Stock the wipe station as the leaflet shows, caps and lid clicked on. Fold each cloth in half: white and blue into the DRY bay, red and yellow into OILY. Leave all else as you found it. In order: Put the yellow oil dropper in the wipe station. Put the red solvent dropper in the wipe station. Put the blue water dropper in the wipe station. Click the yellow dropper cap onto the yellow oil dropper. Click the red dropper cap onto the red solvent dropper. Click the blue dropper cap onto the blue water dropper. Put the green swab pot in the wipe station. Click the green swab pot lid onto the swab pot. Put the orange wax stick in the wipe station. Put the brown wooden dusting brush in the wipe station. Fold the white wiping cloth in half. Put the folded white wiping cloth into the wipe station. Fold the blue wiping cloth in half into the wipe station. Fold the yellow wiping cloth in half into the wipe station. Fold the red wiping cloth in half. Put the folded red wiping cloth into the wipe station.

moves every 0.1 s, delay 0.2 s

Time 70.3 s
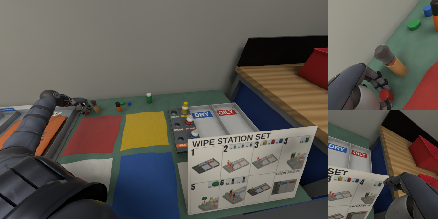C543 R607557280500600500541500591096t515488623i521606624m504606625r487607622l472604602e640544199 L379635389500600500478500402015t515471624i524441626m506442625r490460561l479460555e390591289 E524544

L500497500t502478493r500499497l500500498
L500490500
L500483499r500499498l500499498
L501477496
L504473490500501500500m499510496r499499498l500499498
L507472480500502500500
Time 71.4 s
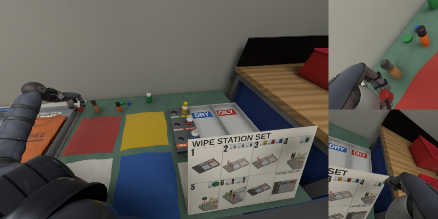C543 R607557280500600500541500591096t515488623i521606624m504606625r487607622l472604602e640543199 L384615374500600500473500404014t515471624i524441626m506442625r490457556l478458551e386592276 E524544

L539488480499506500500
L544492488499506499500
L547495494499505499500e500499501
L548497497499505499500
L547497499500505499500
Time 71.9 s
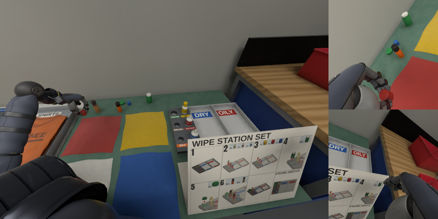C543 R607557280500600500541500591096t515488623i521606624m504606625r487607622l472604602e640543199 L404608362499600500464500407014t515471624i524442626m506442625r490457556l478458551e387596271 E524544

L547496499500505499500
L548496499500504499500t502478492i497513495m500510495
L547496499500504500500t502479493i497512496
L547496498500505500500t502477492i497513495
L547496498500505499500t502475491i497515494m499512494
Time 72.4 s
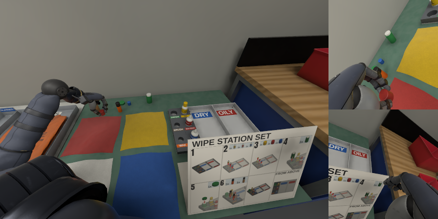C543 R607557280500600500541500591096t515488623i521606624m504606625r487607622l472604602e640544199 L431606361500600500456500410014t515471624i524442626m506442625r490457556l478458551e387592278 E524544

L547497499500504499500t503472489i497516493m499513493e497478524
L547497499501504499500t503471489i496517493m499514493e498472527
L546496499501505499500i496516493
L543496499500505499500
L536497499500503499500e509485527
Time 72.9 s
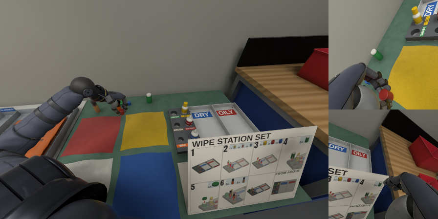C543 R607557280500600500541500591096t515488623i521606624m504606625r487607622l472604602e640544199 L457605360499600500448500414013t515470624i524443625m505442625r490457556l478458551e385578292 E524544

L531497499500502499500e519518523
L535497499500503499500t502474490i496514494e529534526
L542497500500504499500t501480494i497511496m501510496
L547497499500505499500
L548496498501505500500m501510495
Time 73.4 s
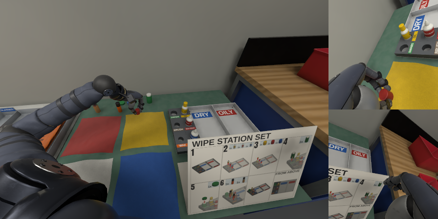C543 R607557280500600500541500591096t515488623i521606624m504606625r487607622l472604602e641544199 L477603360500600500443500418013t515470624i525443625m505442625r490457556l478458551e398584308 E524544

L547496498501505500500e542513528
L547496499500506500500e542508526
L547497500500506500500e543507523
L547499501500504499500
L547499502500503499500
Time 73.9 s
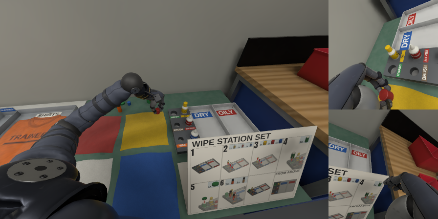C543 R607557280500600500541500591096t515488623i521606624m504606625r487607622l472604602e640544199 L503601359500600500435500424014t515471625i525443625m506442626r490457556l478458551e422592323 E524544

L546500503500504500500
L544500503501504500500t502477492i496512495m500511495
L541501503501503499500t503475490i496513494m499512494
L537501504501503499500t503472489i496515494m499514493
L531503503500504500500t503471488i496516493
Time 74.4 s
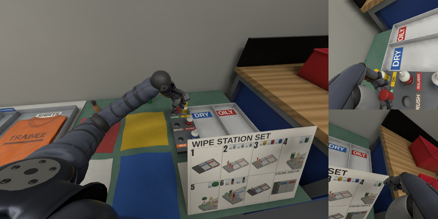C543 R607557280500600500541500591096t515488623i521606624m504606625r487607622l472604602e640544199 L528601361500600500429500429014t515471625i525443625m506441626r490457556l478458551e445593330 E524544

L524507502500503500500t503472489
L514513501t503475490
L506514501t502481494i497513495m501511495
L502513500
L500509500
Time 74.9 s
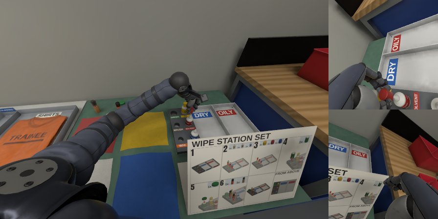C543 R607557280500600500541500591096t515488623i521606624m504606625r487607622l472604602e640544199 L542606362500600500426500432013t515470624i524442625m505442626r490457556l478458551e454594331 E524544

L499504500
hold
hold
L500500500
L501501501
L501503501
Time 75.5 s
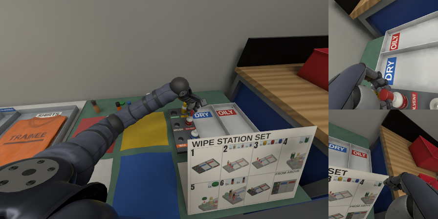C543 R607557280500600500541500591096t515488623i521606624m504606625r487607622l472604602e640544199 L542609362500600500426500432014t515471624i525443625m507441626r490457556l478458551e453596330 E524544

L500504500
L500504500
L500504500
L500504499
L499504499
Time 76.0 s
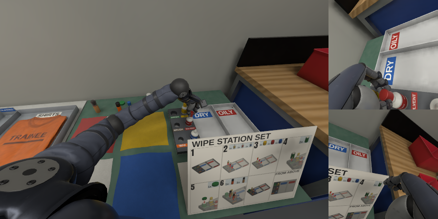C543 R607557280500600500541500591096t515488623i521606624m504606625r487607622l472604602e640544199 L542611362500600500426500432014t515471624i525443625m507441626r490457556l478458551e453596329 E524544

L499504500
L500504500
L500504500
L500504500
L500504500
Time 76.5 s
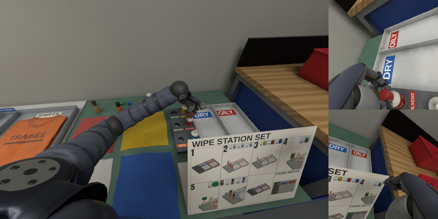C543 R607557280500600500541500591096t515488623i521606624m504606625r487607622l472604602e640544199 L542613362500600500426500432014t515471624i525443625m507441626r490457556l478458551e453598329 E524544

L500504500
L500504500
L500505500t503478493i496513495
L500506500t503475491i496514494m499512494
L500508500t504472489i496516493m499514493
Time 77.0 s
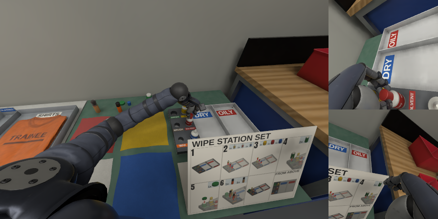C543 R607557280500600500541500591096t515488623i521606624m504606625r487607622l472604602e640544199 L542615363500600500426501432014t515471624i525443625m507442626r490457556l478458551e452598328 E524544

L499509500t504471489
L499508500i495516493
hold
hold
L500505500
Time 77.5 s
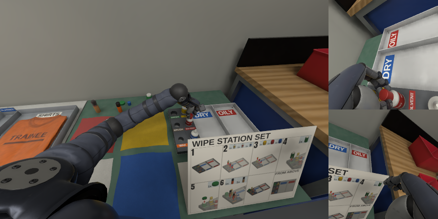C543 R607557280500600500541500591096t515488623i521606624m504606625r487607622l472604602e640544199 L542615363501600501427501432014t515471624i524443625m507442625r490457556l478458551e452599328 E524544

L500503500
L500501500
L500499500
L500498500
L500496500t503474491i497515494m499513494
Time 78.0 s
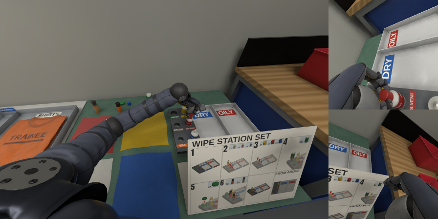C543 R607557280500600500541500591096t515488623i521606624m504606625r487607622l472604602e640544199 L542615362500600500426500432014t515471624i523442625m506442626r490457556l478458551e452598328 E524544

Lt502479493i498513495m499510495
L500498499
hold
hold
L500501500
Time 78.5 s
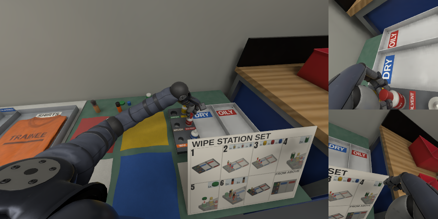C543 R607557280500600500541500591096t515488623i521606624m504606625r487607622l472604602e640544199 L542614362500600500426500432014t515471624i524443625m505442626r490457556l478458551e453598329 E524544

L500502500
L500503500
L500503500
hold
hold
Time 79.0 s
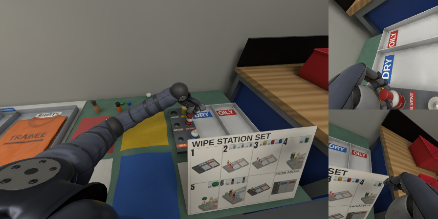C543 R607557280500600500541500591096t515488623i521606624m504606625r487607622l472604602e640544199 L542615362500600500426500432014t515471624i524443625m505442625r490457556l478458551e452598328 E524544

Lt501489498i498507498m500505498
Lt500499500i500501500m500501500
Lt500501500i500498500m500498500
Lt500502500i500497500m500497500
Lt500503500i500496500m500496500
Lt500507500i500489500m500490500r500501502l500501501
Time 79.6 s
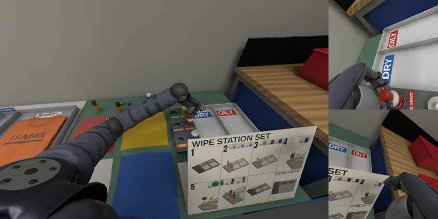C543 R607557280500600500541500591096t515488623i521606624m504606625r487607622l472604602e640544199 L542615362500600500426500432018t515473625i524441626m505440626r490457556l478458551e452598328 E524544

Lt500513500i500484500m500484500r500504504l501503503
Lt500510500m501487500r500501505l501502505
Lt500504500r500501503l500501503
Lt500499500i499498500r500500506l500500502
Ll500500502
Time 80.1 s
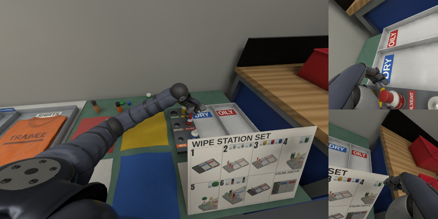C543 R607557280500600500541500591096t515488623i521606624m504606625r487607622l472604602e640544199 L542615362500600500426500432046t515485625i524424626m506424626r490459560l479461555e452598328 E524544

hold
Lr500500502
Ll500500502
Lr500500501
hold
Ll501500501
L500497500l501500501
L500491500
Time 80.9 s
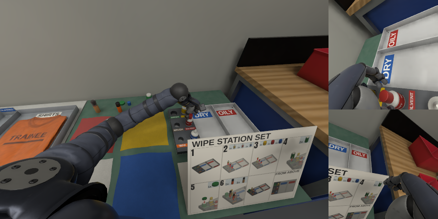C543 R607557280500600500541500591096t515488623i521606624m504606625r487607622l472604602e640544199 L542615362500600500426500432044t515483625i523424626m506424626r490460566l478461559e452598328 E524544

L499484500
L498479501
L490478503500498500500
L479481506500496500500
L468487511500493500500
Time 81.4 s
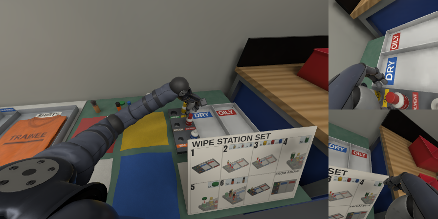C543 R607557280500600500541500591096t515488623i521606624m504606625r487607622l472604602e640544199 L540606363500600500427500431044t515483625i523424626m506424626r490460566l479461559e452595330 E524544

L461494513500492500500
L458498514500492500500
L458499515500492500500
L458499515500492500500e467494494
L458500516499493501500
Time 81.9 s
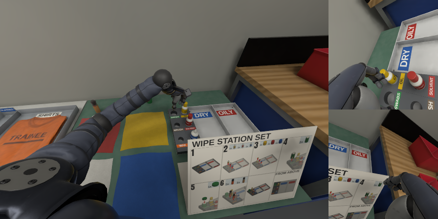C543 R607557280500600500541500591096t515488623i521606624m504606625r487607622l472604602e640544199 L520603370501600501438501422044t515483625i523424626m506424626r490460566l479461559e437593329 E524544

L459500518499492500500
L460501519500491500500
L461502521500490501500
L461503522500490501500
L461502523500491500500
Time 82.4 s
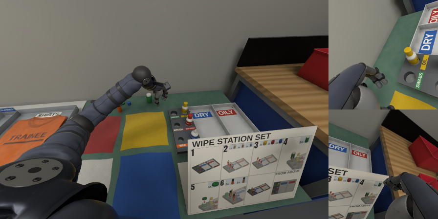C543 R607557280500600500541500591096t515488623i521606624m504606625r487607622l472604602e640544199 L497603380500600500452500413044t515483625i523424626m506424626r490460566l479461559e422590324 E524544

L462503523500491500500
L462503523500491500500
L462503523500492500500
L462503523500492500500
L462503523501491500500
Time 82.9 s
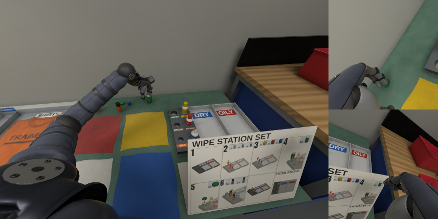C543 R607557280500600500541500591096t515488623i521606624m504606625r487607622l472604602e640544199 L476604393500600499467499406044t515483625i523424626m506424626r490460566l479461559e413587320 E524544

L462503523501491501500
L462503523500491501500
L463504523500491500500
L463505523501490500500
L467513520501491501500
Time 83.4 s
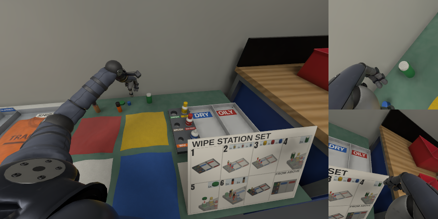C543 R607557280500600500541500591096t515488623i521606624m504606625r487607622l472604602e640544199 L455606406500600499483500401044t515483625i523424626m506424626r490460566l479461559e409584319 E524544

L475525515500495501500
L485533509500498500500
L494535504
L499533500
L500529499e499507495
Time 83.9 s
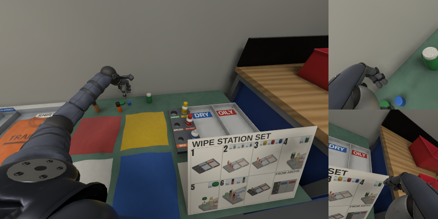C543 R607557280500600500541500591096t515488623i521606624m504606625r487607622l472604602e640544199 L443620413500600500492500400044t515483625i523424626m506424626r490460566l479461559e409587317 E524544

L500524500
L500520500
L501517499
L500512500
L500507500
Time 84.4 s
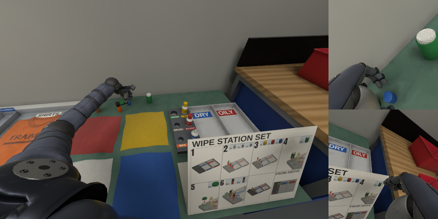C543 R607557280500600500541500591096t515488623i521606624m504606625r487607622l472604602e640544199 L443633413500600500492500400044t515483625i523424626m506424626r490460566l479461559e409591315 E524544

L500503500
hold
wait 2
Lt500494500i500506500m500506500
hold
Lt500494500i500506500
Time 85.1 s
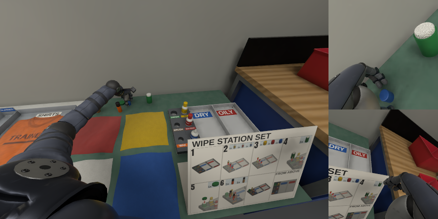C543 R607557280500600500541500591096t515488623i521606624m504606625r487607622l472604602e640544199 L443635413500600500492500400044t515483625i523424626m506424626r490460566l479461559e409591315 E524544

Lt500494500i500506500m500506500
Lt500495500i500506500m500506500
Lt500494500i500507500m500506500
Lt500494500i500507500m500506500
Lt500494500i500507500m500506500
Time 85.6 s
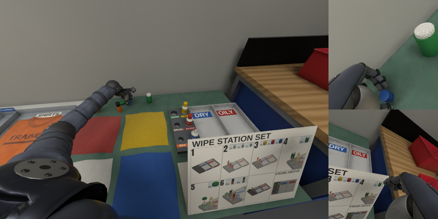C543 R607557280500600500541500591096t515488623i521606624m504606625r487607622l472604602e640544199 L443635413500600500492500400025t515474625i523434626m506434626r490460566l479461559e409591315 E524544

Lt500499499i500502499m500506499
Lm500506499
Lt501486496i499508498m500505498r500500499l500500499
Lt502474492i498512496m500508496r500500497l500500497
Lt502474492i498512497
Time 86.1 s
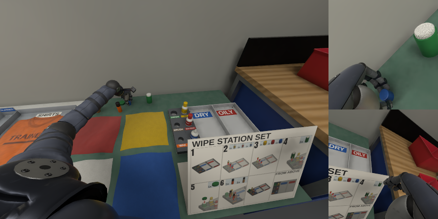C543 R607557280500600500541500591096t515488623i521606624m504606625r487607622l472604602e640544199 L443635413500600500492500400018t515473625i524439625m506441626r490460566l479461559e409591315 E524544

Li498513495m499509495r500500497
Lt503477492r500500497l501499498
Ll501499498
Lr500500497l501499498
Lr500500497l500500498
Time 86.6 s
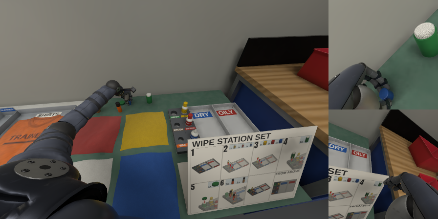C543 R607557280500600500541500591096t515488623i521606624m504606625r487607622l472604602e640544199 L443635413500600500492500400014t515469624i525440626m506440625r490460562l479460556e409591315 E524544

hold
L500496500t503475491i497513495m500510495r500499497l500500498
L500490500i497514495m500511495l500499498
L501483499
L502477498t503474490r499499499
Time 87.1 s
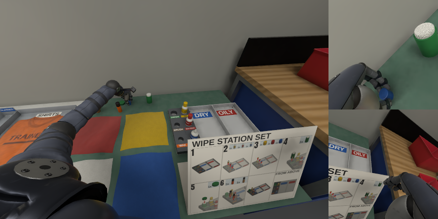C543 R607557280500600500541500591096t515488623i521606624m504606625r487607622l472604602e640544199 L443634413500600500492500400014t515469624i525440626m506440625r490459558l479460553e409591315 E524544

L506474495500502500500t503473490i496514495l500499499
L512475490500506500500i496515495r499499499
L519477484500510500500t504473489m500512494r500499499
L527479478500513500500t504472489i497516494m500513494
L532482474499515500500t504471488i497517493m499514493r500499499
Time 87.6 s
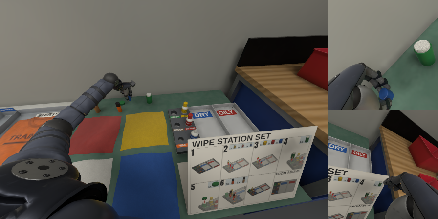C543 R607557280500600500541500591096t515488623i521606624m504606625r487607622l472604602e640544199 L447621410500600500486500401014t515468624i524439626m506440625r490458556l478458551e406587315 E524544

L533483472499515500500t503470488i496518493m499514493
L533484472500514500500
L533486471500513500500
L532489472499514499500
L531491473499515499500
